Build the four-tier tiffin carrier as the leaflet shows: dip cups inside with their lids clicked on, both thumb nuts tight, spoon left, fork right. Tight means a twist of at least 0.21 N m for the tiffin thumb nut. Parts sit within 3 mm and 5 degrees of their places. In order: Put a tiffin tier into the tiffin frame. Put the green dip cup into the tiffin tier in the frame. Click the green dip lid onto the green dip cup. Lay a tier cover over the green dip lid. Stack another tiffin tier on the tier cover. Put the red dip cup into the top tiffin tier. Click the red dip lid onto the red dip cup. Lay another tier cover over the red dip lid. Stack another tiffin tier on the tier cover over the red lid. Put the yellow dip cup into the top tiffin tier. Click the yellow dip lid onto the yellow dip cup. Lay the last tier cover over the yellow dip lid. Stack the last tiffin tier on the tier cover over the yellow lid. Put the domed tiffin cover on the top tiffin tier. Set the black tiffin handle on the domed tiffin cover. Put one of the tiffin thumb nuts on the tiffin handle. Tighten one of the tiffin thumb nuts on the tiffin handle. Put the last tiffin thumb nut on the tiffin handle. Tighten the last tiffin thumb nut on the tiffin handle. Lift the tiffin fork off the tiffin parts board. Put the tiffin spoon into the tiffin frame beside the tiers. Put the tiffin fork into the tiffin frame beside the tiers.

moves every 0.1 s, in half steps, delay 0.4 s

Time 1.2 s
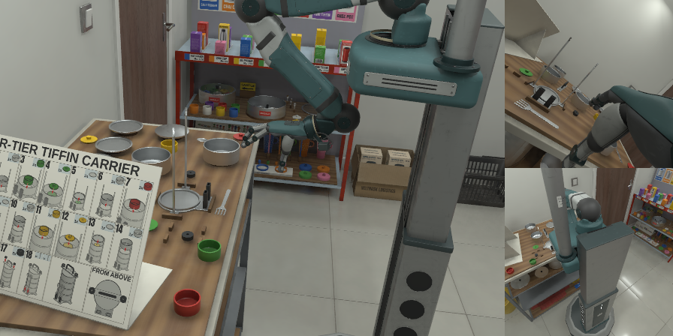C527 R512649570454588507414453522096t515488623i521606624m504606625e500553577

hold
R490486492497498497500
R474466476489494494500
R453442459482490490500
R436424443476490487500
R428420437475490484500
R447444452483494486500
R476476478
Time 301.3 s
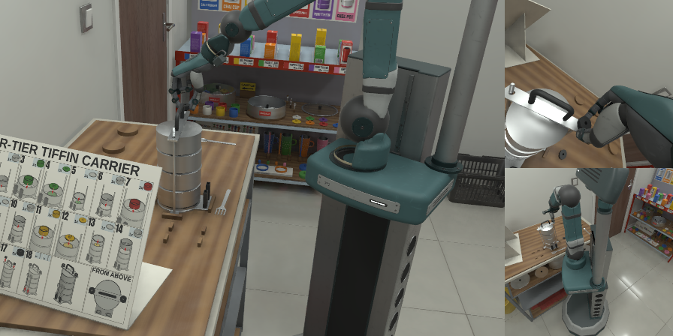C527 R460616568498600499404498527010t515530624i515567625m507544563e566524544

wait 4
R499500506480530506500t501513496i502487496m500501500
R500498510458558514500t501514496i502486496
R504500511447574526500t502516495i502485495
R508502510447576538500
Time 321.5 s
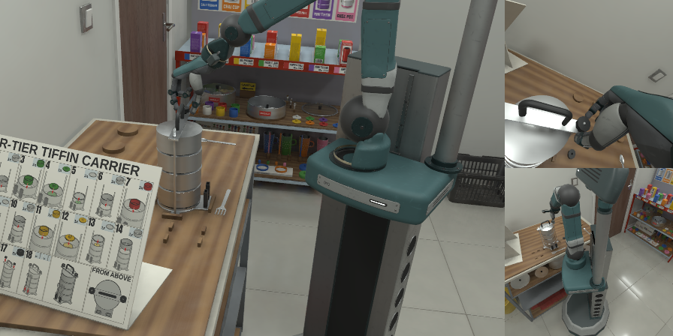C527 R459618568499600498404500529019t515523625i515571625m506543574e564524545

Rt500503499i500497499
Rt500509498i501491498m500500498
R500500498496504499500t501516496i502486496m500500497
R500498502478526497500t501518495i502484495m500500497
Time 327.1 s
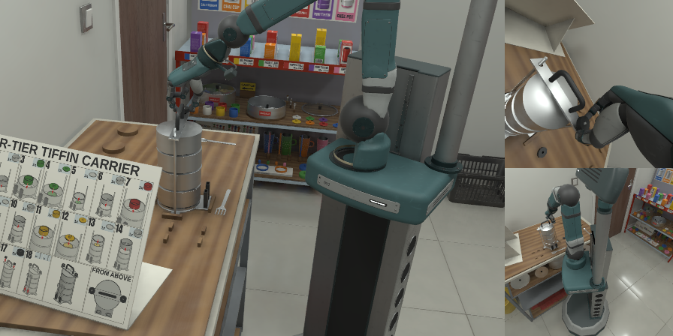C527 R459618568493594533402500479012t515528625i515568625m506543574e566524544

R497498505460552497500t502516495i503484495m500500497
R498498510449568501500m500500497
R500498510445576507500i502485496m500500497
R504500511446580515500m500500497
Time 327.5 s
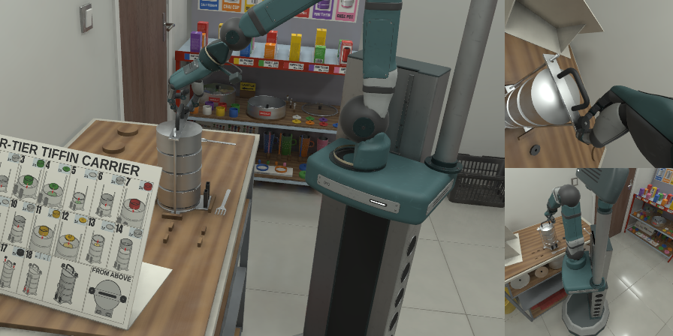C527 R459618568493594534403500478010t515530624i515566625m506543573e566524544

R506500510444582523500
R509502508446578531500t504517495m500500497
R510504508451572539500t503513497i502489497
R511506506455562546500t502504499i501496499m500500501
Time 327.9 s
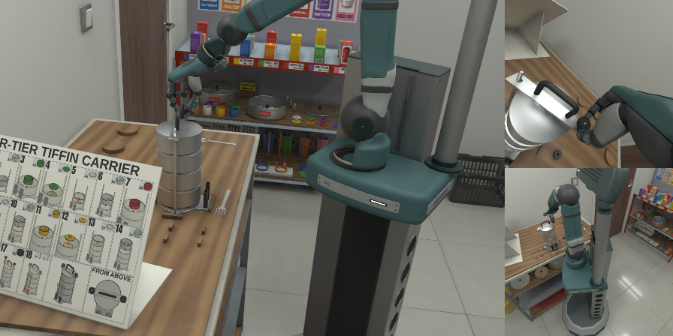C527 R459618568500600503402499521010t513530624i516565625m506544569e564524545

R511506504461550547500t500499500i500501500
R507504504475530531500t500497500i500503500
Rt501496500i500504500
Rt501497500
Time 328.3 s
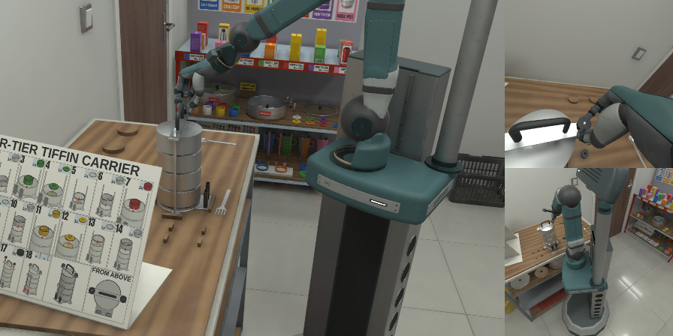C527 R460618568472592472428500569010t513530624i515565625m507544566e568524544

Ri500501500
Rt500498500m500500502
R500500500500500500500t501499500m500500504
R500500500503498497500t501499500i500501500m500500505
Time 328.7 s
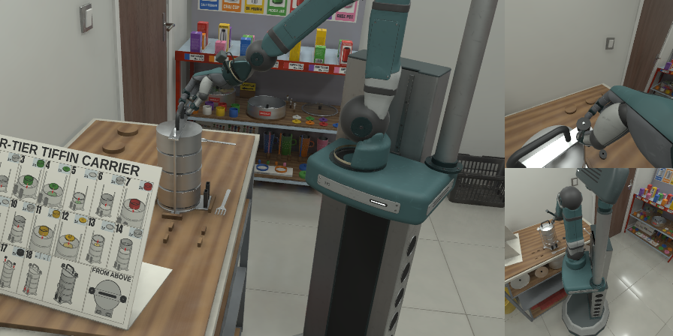C527 R460618568446577466447500585015t513526624i515568625m507544568e571524543

R494498499515482479500t501499500m500500502
R490494498531462462500m500500502
R488494497543446454500m500500502
R489494496546434457500
R491496492551426464500
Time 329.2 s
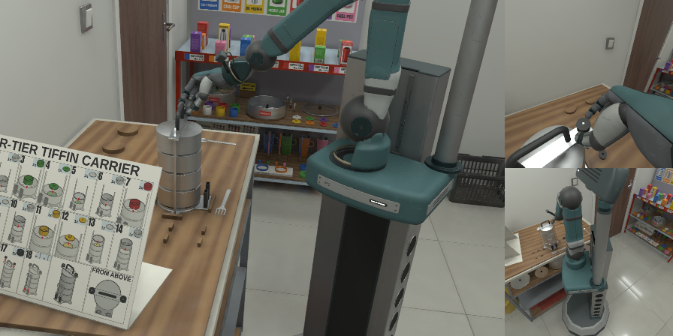C527 R460618568449579466445500584018t514524624i515570625m507543572e571524543

R492498490553420472500
R494498489553420481500
R499498487554422489500t501504500i500496500
R501500488554426497500
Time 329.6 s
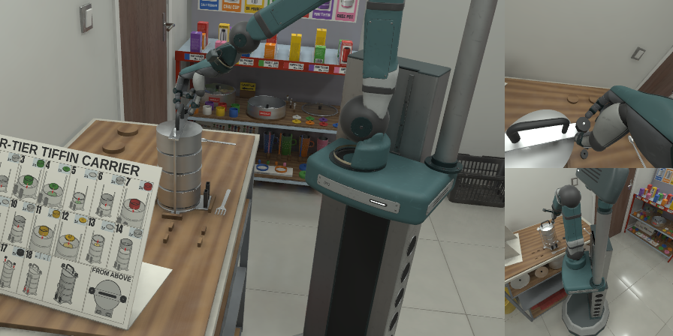C527 R459618569482596478420499560019t515523624i515571625m507543574e567524544

R503502488551434503500t501504500i500496500
R502502492532460503500t500503500i500496500
R501500496512484501500t500503500i500496500
Rt500501500i500498500
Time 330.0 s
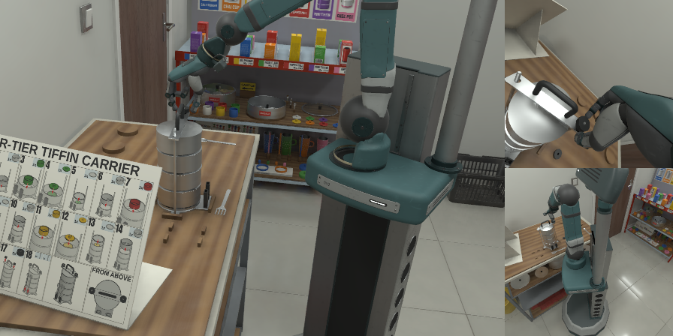C527 R459618568500599517400500501016t515525624i515569625m507543574e564524545

R500500500496504499500t500507498i501492498m500500498
R498500502478528497500t501514496i502486495m500500497
R497500505460552497500t501516496i502484495m500500497
R498498510449568501500t502516496i503484495m500500497
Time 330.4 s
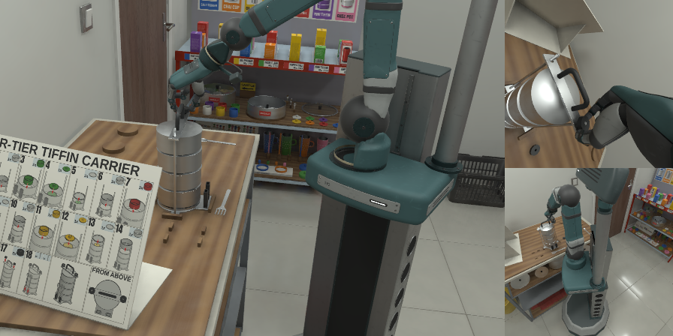C527 R459618568492594534403500477012t516528624i515567626m507543574e566524544

R502498511445576507500t503516495i502485495m500500497
R504500511446580515500m500500497
R506502511446582523500t505516495m500500497
R509502508448578532500
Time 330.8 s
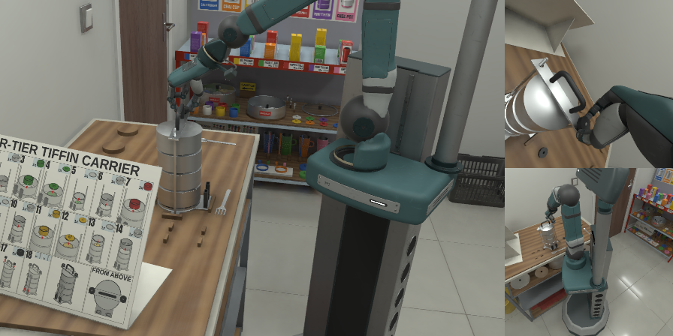C527 R459618568500599517400500501010t514529624i515564625m507543571e564524545

R510504508451572539500t504512497i502489497m500500498
R511506506456562544500t501504499i501496499m500500501
R511506504462550545500t499499500i500501500
R507504504477530532500t499497500i500503500
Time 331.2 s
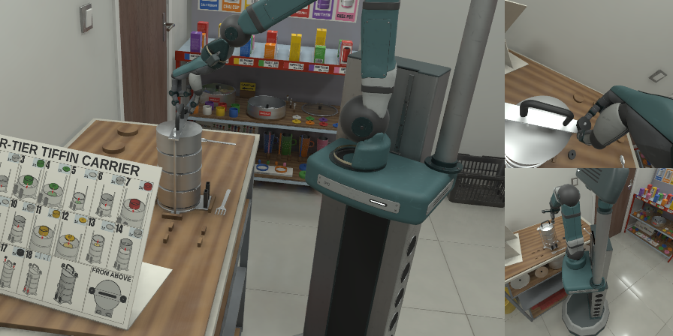C527 R459618568491598484413499549010t513529624i515564625m507544568e565524544

R502502502494508509500t500497500i500503500
R494498501514482481500
R490496498531462462500i500501500
R489496496541446453500t501498500i500501500m500500502
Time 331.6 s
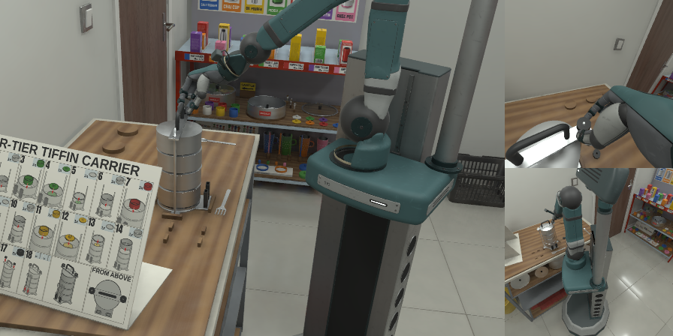C527 R460618568452581467443500582011t513528624i516565625m507543567e571524543

R489496496546436457500m500500503
R491496494551426464500m500500504
R494496490553420471500t501499500i500501500m500500503
R496498489555418481500
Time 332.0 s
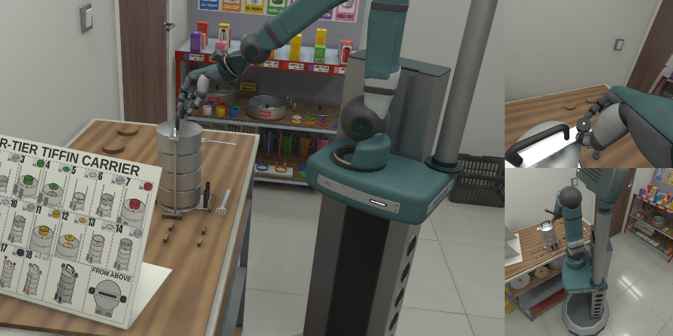C527 R460618568461587469436499577016t513525624i516568625m507544568e570524543

R497498487554420489500t501504500i499497500m499500503
R499500487554426497500
R503502488549436502500
R504502493532460503500t500503500i500496500
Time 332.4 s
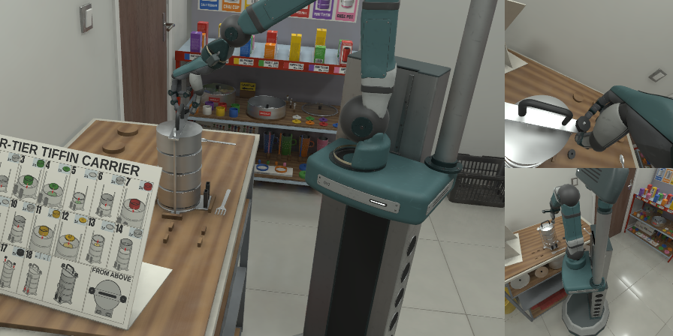C527 R459618568497600493407500536017t514524624i516569625m507543572e564524545

R501500496t500498500i500501500
R498500498502498500500t500503499i501495499m500500499
R498500498496504499500t500506499i501493498m500500497
R500500502478526497500
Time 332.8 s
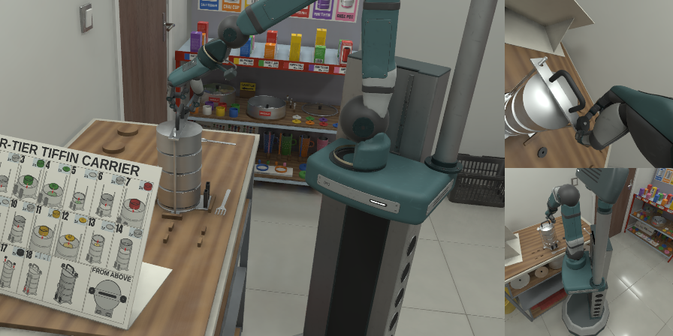C527 R459618568493594532402500480013t515527624i515567625m506543574e566524544

R498498508460552497500t501506499m500500497
R498498510449570499500t502507498i501492498m500500497
R500498510446576505500t503508498m500500497
R504500511446580515500m500500497
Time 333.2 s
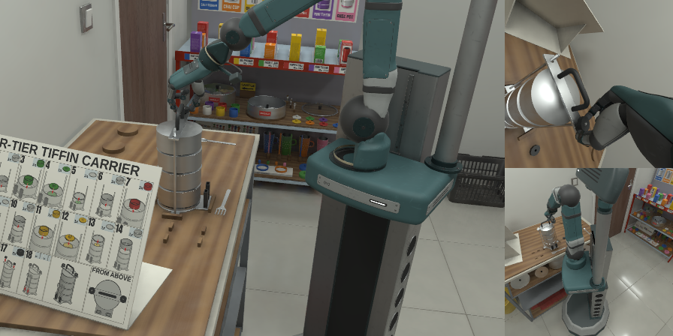C527 R459618567493594532402500479012t514528624i515566625m506543573e565524544

R506502510448582524500t503510498i501491498m500500497
R509502508448578532500t504512497i502489497m500500497
R510504508451572539500t503509498i502491498
R511506506455562546500t501503499i500497499m500500501
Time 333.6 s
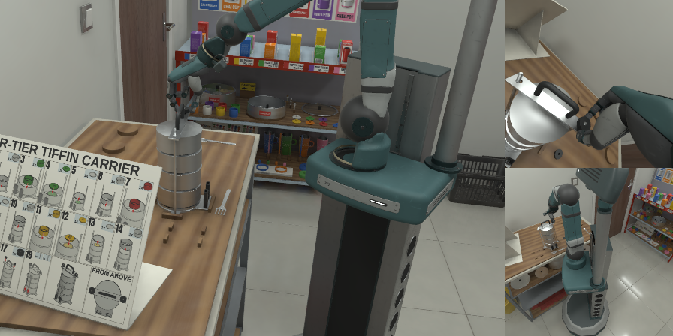C527 R459618568500600497404500529011t514528624i515565625m506543569e564524545

R511506504463550547500t500498500i500502500m500500502
R507504504477530532500t500497500i499503500
R503502503494508509500
R496498501514482481500
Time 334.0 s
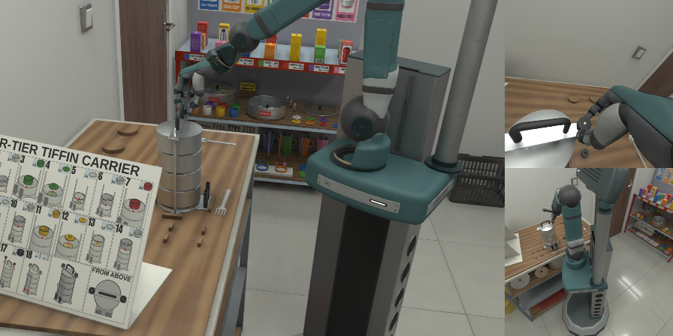C527 R460618568473592472429500570011t514528624i516565625m506543566e568524544

R490496500531462462500i500501500m500500502
R488494497541446453500t501499500i500502500m500499503
R489494496546434457500m500500504
R491496492551426464500t501499500m500500502
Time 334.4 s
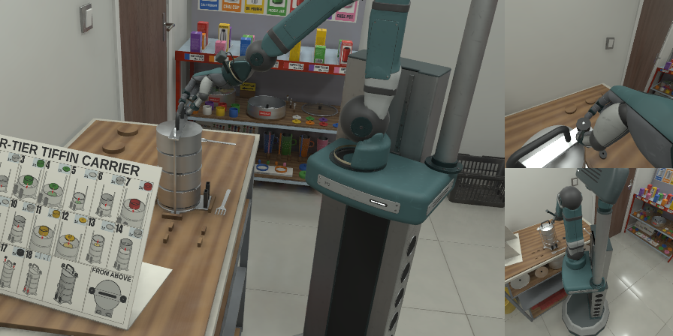C527 R460618568447577466446500584015t514526624i515567625m506543568e571524543

R492498490553420472500m500501502
R494498489553418481500t501499501m500500502
R497498487554420487500t501503501i500497501m500501503
R501500488554426497500
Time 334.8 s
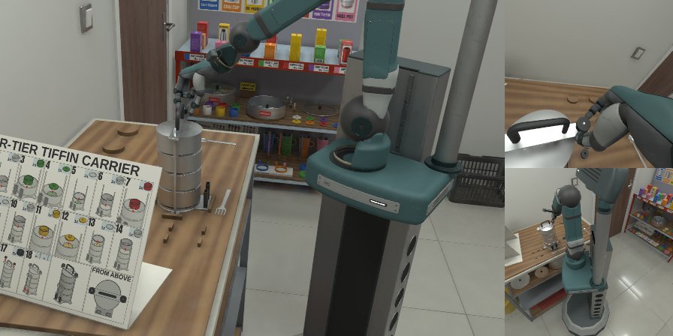C527 R459618569482596477421500561016t514524624i515569625m506543571e567524544

R503502488551434503500t500505500i500496500
R504502491532458503500t500505500i500493500
Rt499505500i500493500
Rt500504499i501493498m500500499
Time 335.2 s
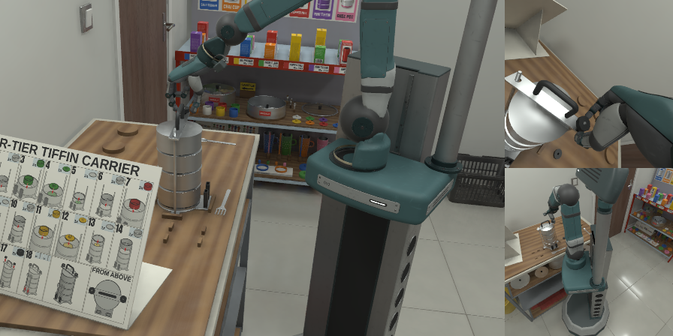C527 R459618568501599512400500508017t515524624i515570625m506543573e564524545

R500500500496504501500t501510497i502489496m500500497
R499500504478526497500t502516495i503484494
R496498507460552496500t502517495i503483495m500500497
R498498508449570499500t502517495i503482495m500500497
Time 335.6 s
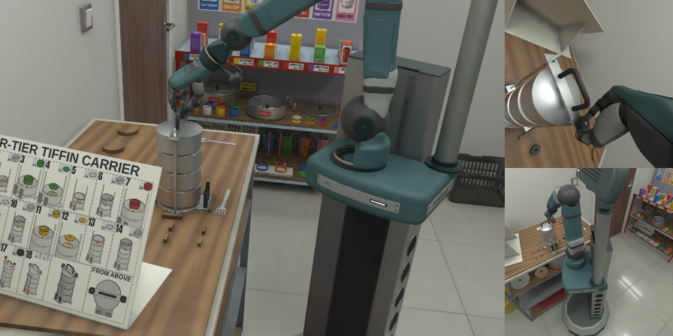C527 R459618568492594534403501477012t515528625i515567627m506544574e566524544

R500498508445578507500t503517495m500500497
R504500509444582515500t504517495m500500497
R506500510446582523500t506517495m500500497
R509502508448580532500
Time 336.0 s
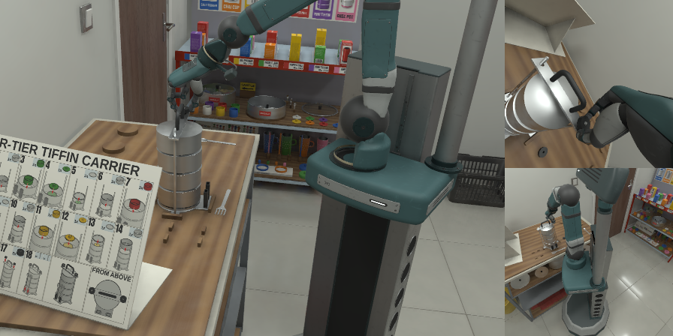C527 R459618568499598522400500494010t514529624i515565625m506544571e564524545

R511504506451572539500t505513497i501487496m500500498
R511506504453564545500t501504499i500496499m500500501
R509506504459552547500t499499500i500501500
R505504503475532531500t499497500i501503500
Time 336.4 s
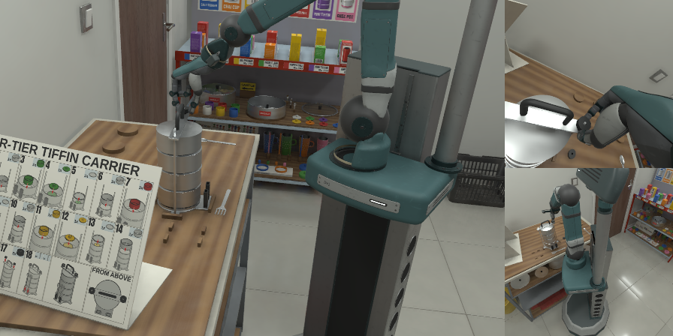C527 R459618568491598485412500548010t512529624i516564626m506544568e565524545

R502502502t500495500i501505500
Rt502495500i500505500m500500502
R500500502500500502500t504496500i500503500
Rt503499500i499501500m500499505
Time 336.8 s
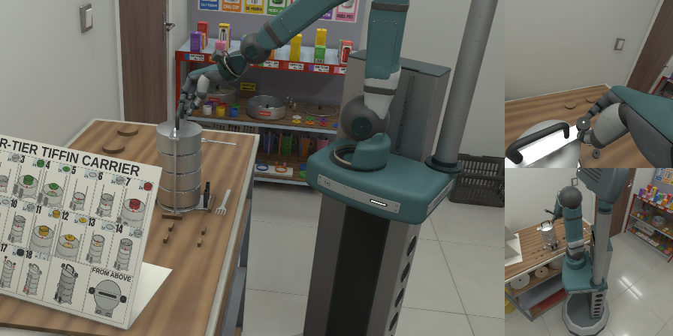C527 R460618568453582467442500582012t512528624i515566626m507544567e571524543

Rm500499505
R500500500
hold
R500500500503498497500
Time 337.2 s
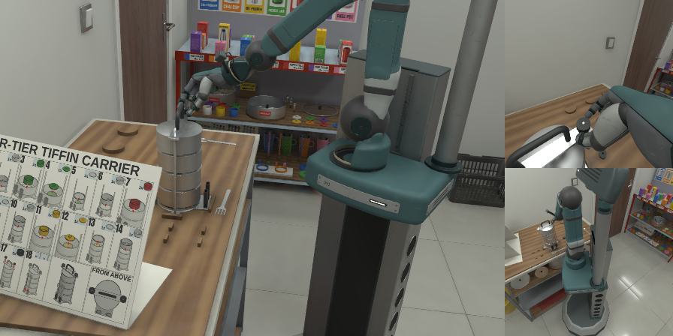C527 R460618568446577466447500585019t513523624i516571626m507544569e571524543

R494498499515482479500
R490494498531462462500
R489494496541444453500
R489494496546434457500
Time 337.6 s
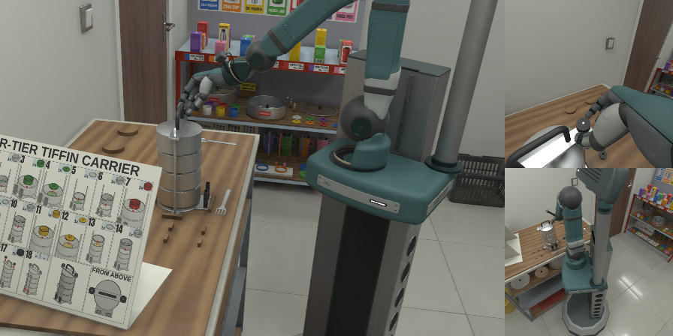C527 R460618568446577466447500585019t514523624i515571626m507543574e571524543

R490496492551426464500
R492496490553420472500
R496498489553420481500
R499500487554422489500t501505500i500493499
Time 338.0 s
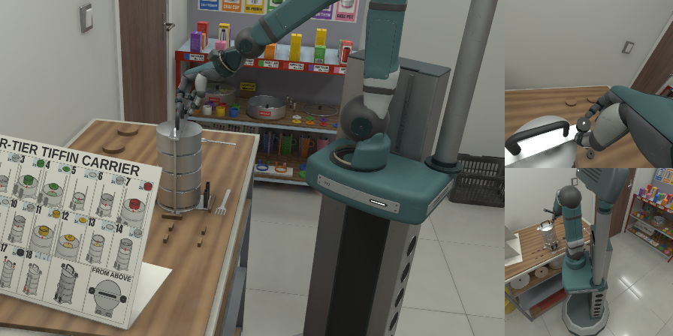C527 R460618568472592472428499570019t515523624i515571626m507543574e568524544

R501502488554426497500
R503502488551434503500i500494500
R502500490532458503500t500504500i500501500
R501500494
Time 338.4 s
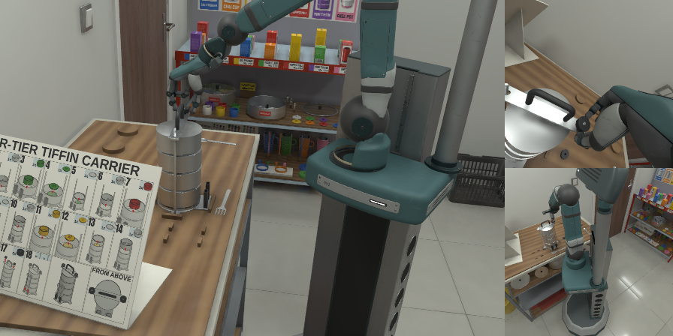C527 R459618568501600507401500515019t515523624i515571626m507543574e564524545

Rt500503499i501494498
R498500500496504499500t501507498i502489497m500500497
R497498503478526497500t501511497i502486497
R496498507460552497500m500500497
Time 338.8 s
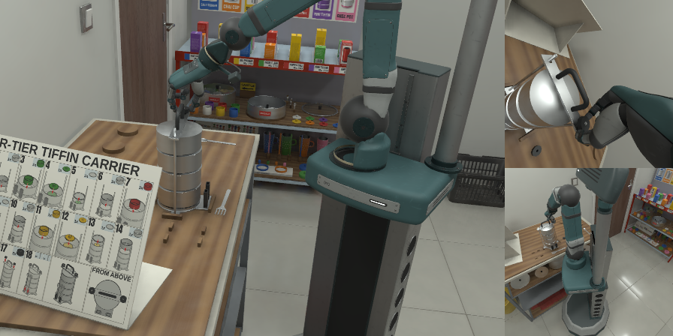C527 R459618568492594534403500477012t515528624i515567626m507543574e566524544

R498498510449570501500i501489497m500500497
R502500511445576507500t502512497m500500497
R504500511446580515500i501489497m500500497
R508502512446582521500t504514496i502487496m500500497
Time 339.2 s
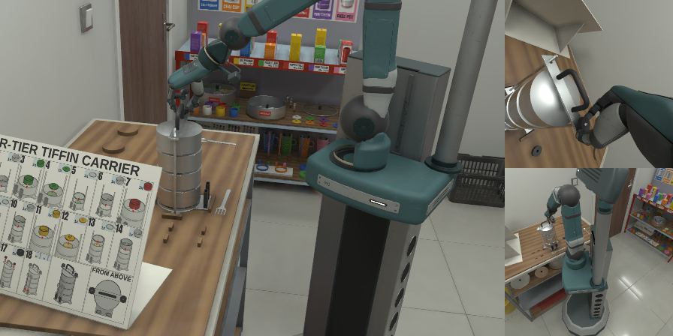C527 R459618567497597526401500488011t515528624i516565625m507543571e564524545

R510502508448578532500t504516495i502486496m500500497
R511504506451572539500t503512497i502489497
R511506504455562546500t500504499i500496499m500500501
R509506504462550545500t500498500i500501500m500500502
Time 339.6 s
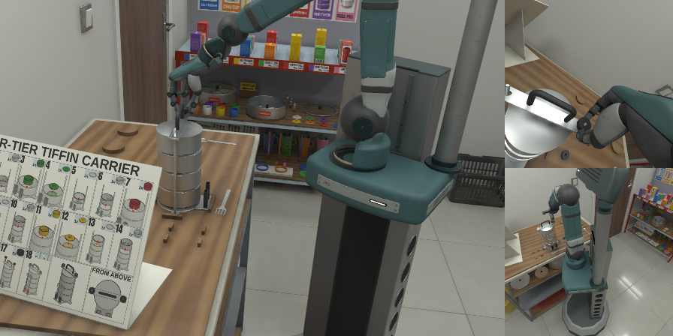C527 R459618568497600493407499536011t514528624i515565625m507543568e564524545

R507504504477530530500t500496500i500503500
R502502502494508509500t500496500i500503500
R496498501514484483500
R490496498531462462500m500500502
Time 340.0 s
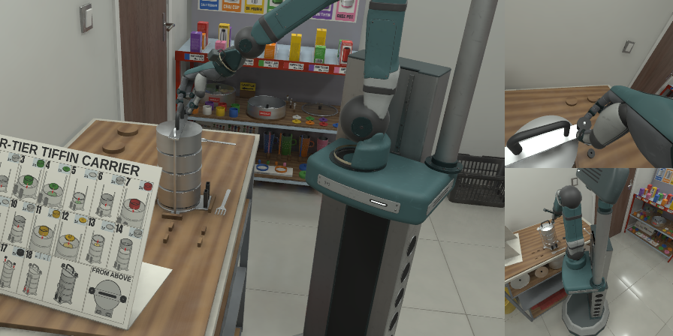C527 R460618568457584467440500580011t514528624i515565625m507543566e571524543

R488494497543444454500t501499500i500501500m500500504
R489494496546434457500i500501500m500500505
R491496492551426464500i500501500m499501503
R494498490553420472500m499500502
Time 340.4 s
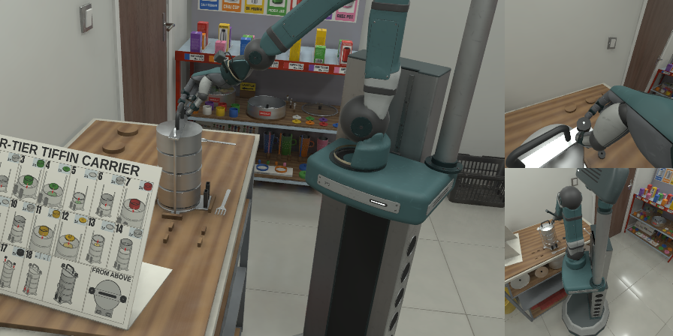C527 R460618568452581467443500582016t514524624i515568625m507543568e570524543

R494498489555420481500m500500502
R497498487554420489500t501504500i500496500m500500502
R501500488554426497500
R504502489549436502500i500496500
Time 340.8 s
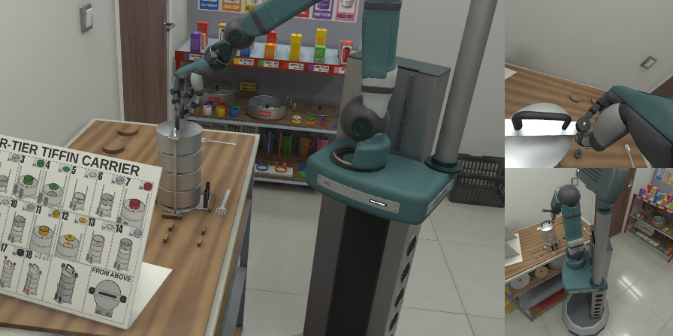C527 R459618568494599489409499542018t514524624i515570625m506543572e564524545

R504502493532460503500t500503500i500495500
R501502496512484501500t500503500i499500500
hold
R498500500496504499500t500504499i501493498m500500499
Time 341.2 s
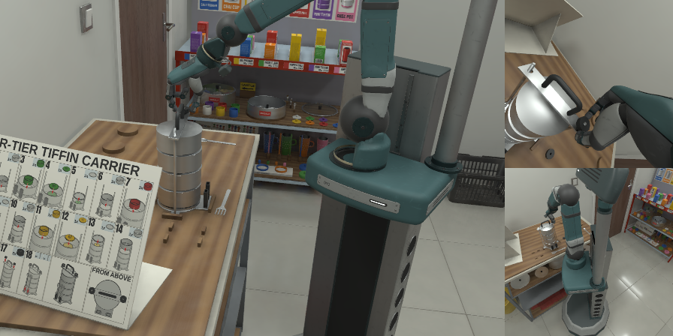C527 R459618568498598522400499495014t515526624i515568625m506543574e564524545

R497498503478526497500t501510497i502487496m500500497
R496498507460552497500t501516495i503482494
R498498510449568501500i503484495m500500497
R500498510445576507500i502485496m500500497
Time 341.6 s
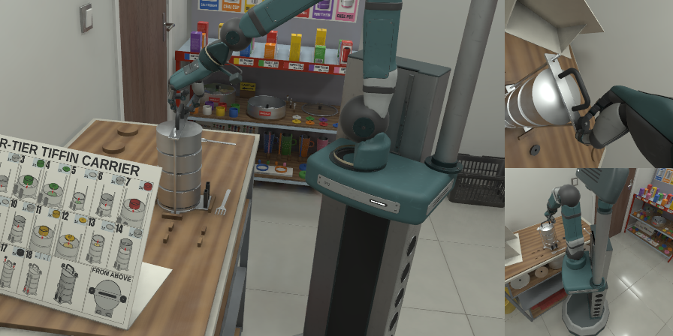C527 R459618568492594534403500477012t515528624i515567626m506543574e566524544

R504500511446580515500t504516496m500500497
R506502510446582523500m500500497
R510502508449578530500m500500497
R510504508451572539500t504512497i502489497
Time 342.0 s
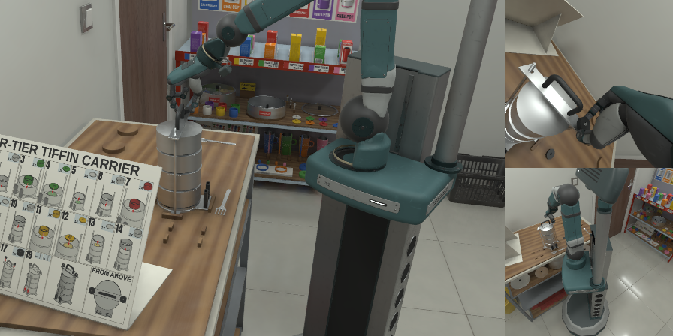C527 R459618568500600508401499514010t513529624i516564625m506544571e564524545

R511506504455562546500t501504499i501496499m500500501
R511508504462550545500t499499500i500501500
R507506504477530530500t500496500i500503500
R502502502494508509500t500496500i500503500
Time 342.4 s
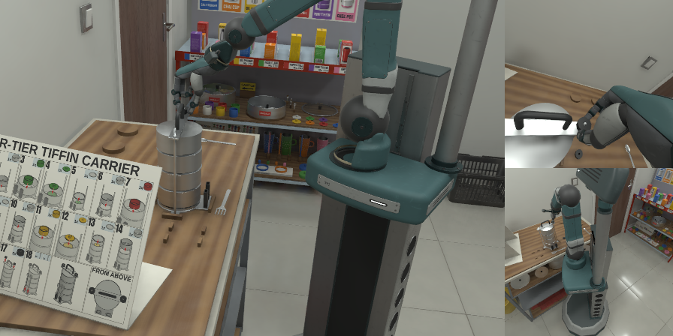C527 R459618568482596477420500560010t513529624i515564625m506544568e567524544

R494498501514484483500
R490496498531462462500i500502500m500500502
R489494496543444454500t501499500
R489494496546434457500t502499500i500502500m500499503
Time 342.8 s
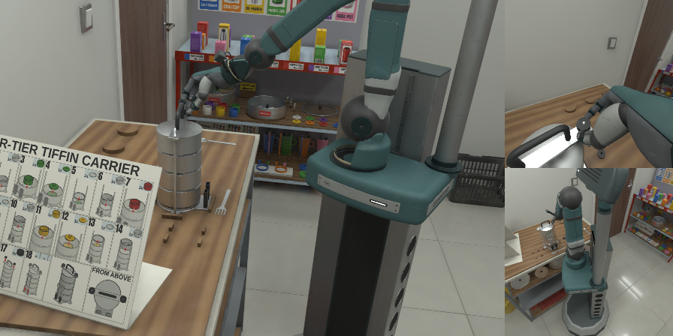C527 R460618568447578466446500584013t513527624i515566625m506544568e571524543

R491496494551426464500m500499503
R492498490553420472500m500500502
R494498489553420481500m500500502
R499498487554422489500t501504501i500495500m500501502
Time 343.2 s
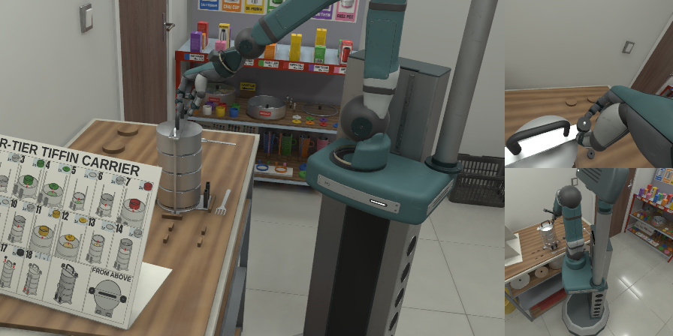C527 R459618568472592472428499570017t513524624i516569625m506544570e568524544

R501500488554426497500
R503502488549434502500
R502502492532460503500t500505500i500495500
Rt500504499i500497499
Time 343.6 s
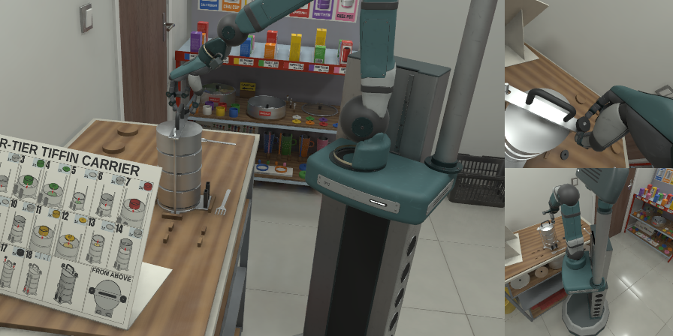C527 R459618568501600507401500515018t515524624i516570625m506543573e564524545

R500500498502498500500t500510497i501490497m500500498
R500500498496504499500t501516495i502485495m500500497
R498500502478526497500t501517495i503483495
R497498505460552496500t501517495m500500497
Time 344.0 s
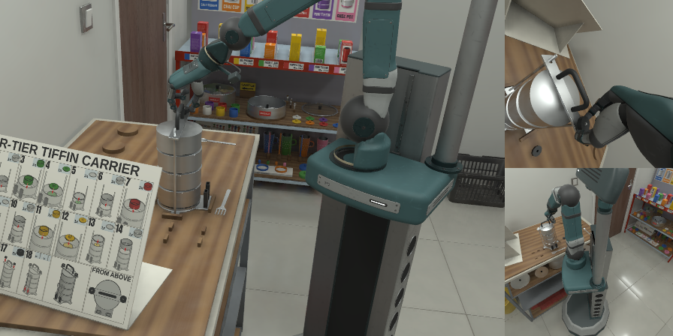C527 R459618568492594534403500478013t516527625i515567626m506544574e566524544

R498498510449570499500m500500497
R500498510445576507500t503517495m500500497
R504500511446580515500t505517495m500500497
R506502511446582523500t506515496i501486496m500500497
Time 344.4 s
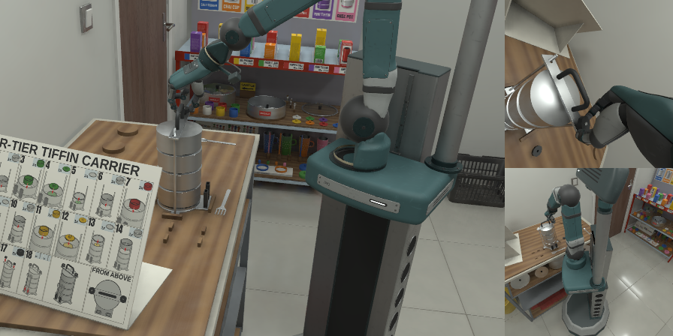C527 R459618568495595529401500483011t515529624i515565625m507544572e565524544

R509502508448578532500t506517495i501485495m500500497
R510504508451572539500t505513497i501488497
R511506506456562544500t501504499i500496499m500500501
R511506504461550547500t499499500i501501500m500500502
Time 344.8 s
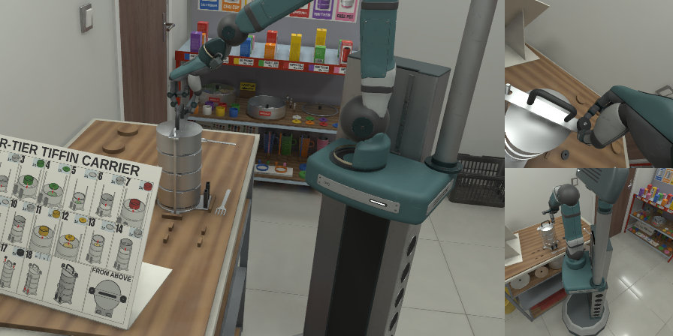C527 R459618568497600493406499535010t512529624i517564625m507544568e564524545

R507504504477530532500t499497500i501503500
Rt500496500i501504500
R500500502498502502500
Ri500501500
